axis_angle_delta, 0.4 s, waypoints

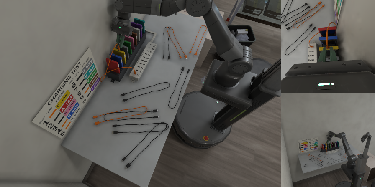R 717 189 201, -2 54 -84, 100 4 0, 11. Base. Camera 289 785 991, 20 -41 -89, -90 -44 0

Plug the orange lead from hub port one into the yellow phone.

position: 0.1 0.1 -0.8; rotation: 0.46 -0.89 0.05 0.3; gripper: 0.0
base: 0.0 0.0 0.0
